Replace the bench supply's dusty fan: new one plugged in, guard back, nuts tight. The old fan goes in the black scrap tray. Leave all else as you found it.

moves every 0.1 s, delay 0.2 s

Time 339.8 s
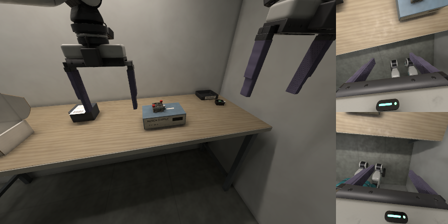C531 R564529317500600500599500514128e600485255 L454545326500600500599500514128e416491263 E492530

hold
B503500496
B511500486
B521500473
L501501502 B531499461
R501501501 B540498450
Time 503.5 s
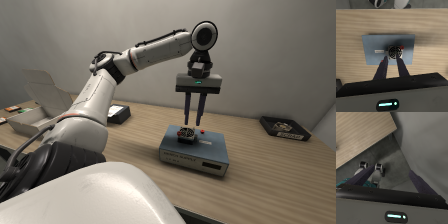C531 R610529209500600500558500419128e572485148 L522565334499600500400499496030e451518344 E554530

L519503509500451499500e513490497
L520504509501452499500e515492497
L517508508500461500500e513496498
L512514506500477500500
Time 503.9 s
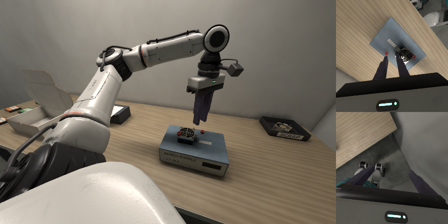C531 R610529209500600500558500419128e572485148 L531566338500600500430500428030e458515343 E554530

L506515503500490500500
L502512501
L500507500
L500502500
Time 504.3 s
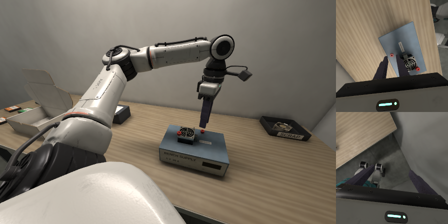C531 R610529209500600500558500419128e572485148 L534572340499600499448499415030e461516343 E554530

hold
hold
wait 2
L500506500
L500512500
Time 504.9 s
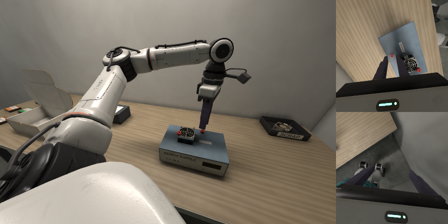C531 R610529209500600500558500419128e572485148 L534572340499600500447499415030e461516343 E554530

L500517500
L500519500
L500515500
L500509499
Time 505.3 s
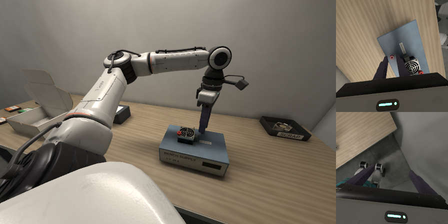C531 R610529209500600500558500419128e572485148 L535579340499600500447499415030e460519344 E554530

hold
L500501500
hold
hold
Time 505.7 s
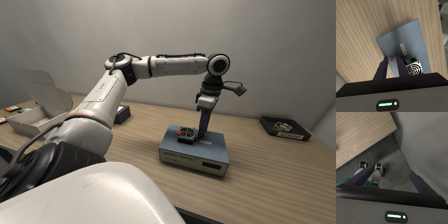C531 R610529209500600500558500419128e572485148 L534581340499600500447499415030e460520345 E554530

hold
L500500501500500500470
hold
L500500500
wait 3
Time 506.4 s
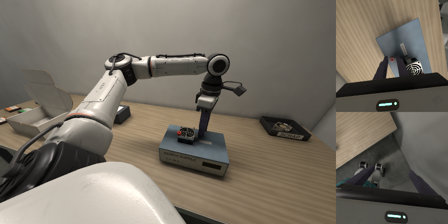C531 R610529209500600500558500419128e572485148 L534581340499600500447499415017e460520345 E554530

L500496500
L500490500
L500480500e500490497
L500468500e501486495
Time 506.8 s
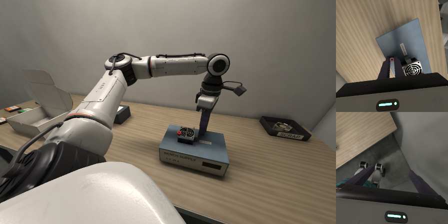C531 R610529209500600500558500419128e572485148 L534580340499600500447499415014e460519345 E554530

L498466499501490500500e501486494
L495474498500473500500e497488495
L491484497500460500500e492491496
L487492496500453500500e488494497
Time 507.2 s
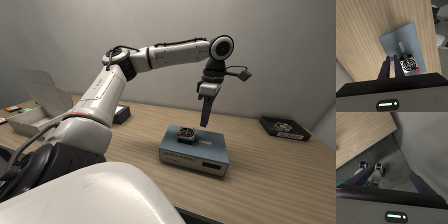C531 R610529209500600500558500419128e572484148 L534568340500600500458500409014e460513342 E554530

L486497495500450500500e486496498
L486500495499449500500e486497498
L487505496499450500500e486499499
L488509496499451500500e488501499
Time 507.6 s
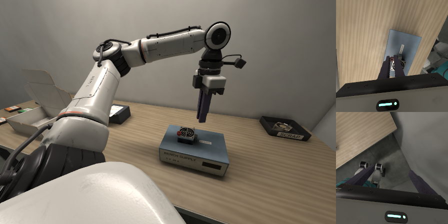C531 R610529209500600500558500419128e572485148 L528564338500600500529500404014e454511341 E554530

L491510497500461501500
L496509499500479500500
L499506499500492500500
L500503500
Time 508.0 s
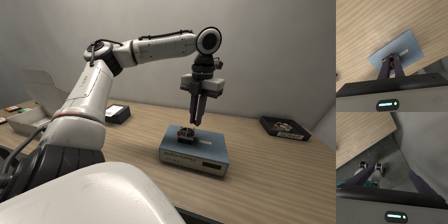C531 R610529209500600500558500419128e572485148 L524568336500600500580500440014e450512341 E554530

hold
hold
hold
hold
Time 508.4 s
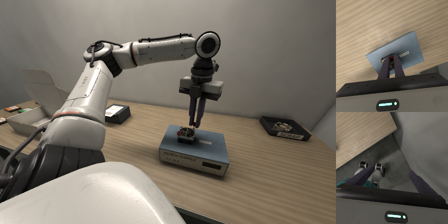C531 R610529209500600500558500419128e572485148 L524569336500600500583500443014e450512341 E554530

L500502500
L500504500
L500505500
L500506500
L500506500
L500505500
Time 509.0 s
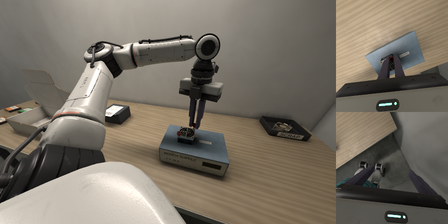C531 R610529209500600500558500419128e572485148 L524571336500600500582500443014e450513342 E554530

L500503500
hold
hold
L500501500500522500500
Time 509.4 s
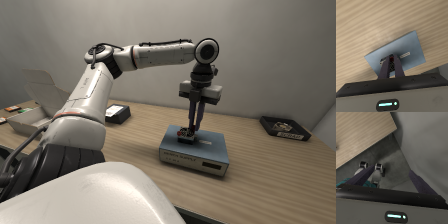C531 R610529209500600500558500419128e572485148 L524573336500600500582500443014e449513342 E554530

L500501500500544500500e501504502
L500501500500551500500
L500501500500552500500
L500501500500552500500e501504502
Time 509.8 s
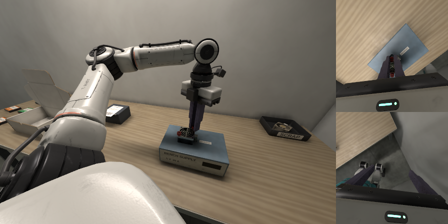C531 R610529209500600500558500419128e572485148 L524573336500600500543500409014e450515343 E554530

L500501501500552500500
L500501501500553500500
L500501501500553500500e501504501
L500501501500552500500
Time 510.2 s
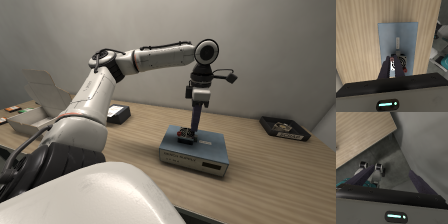C531 R610529209500600500558500419128e572485148 L524573336500600500464500407014e450518344 E554530

L500501501500552500500
L500501501500552500500e500504502
L500501501500552500500
L500501501500552500500
